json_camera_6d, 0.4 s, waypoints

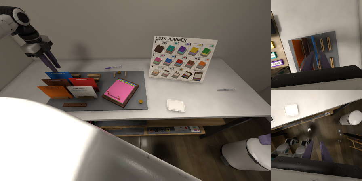R 406 155 275, 0 62 78, 91 32 -25, 30. L -492 -138 578, -6 60 80, 3 -80 60, 27. Base. Head 24 52. Camera 1343, 0 -62 -78
{"right": {"position": [0.406, 0.155, 0.275], "rotation": [0.407, -0.717, 0.566, 0.913, 0.319, -0.253], "gripper": 0.030}, "left": {"position": [-0.492, -0.138, 0.578], "rotation": [-0.998, -0.055, -0.028, 0.028, -0.799, 0.601], "gripper": 0.027}, "base": [0.000, 0.000, 0.000], "head": [0.420, 0.900]}

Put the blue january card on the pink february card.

{"right": {"position": [0.406, 0.155, 0.275], "rotation": [0.407, -0.716, 0.566, 0.913, 0.319, -0.254], "gripper": 0.030}, "left": {"position": [-0.500, -0.114, 0.598], "rotation": [-1.000, 0.008, -0.016, -0.016, -0.783, 0.622], "gripper": 0.027}, "base": [0.000, 0.000, 0.000], "head": [0.420, 0.899]}
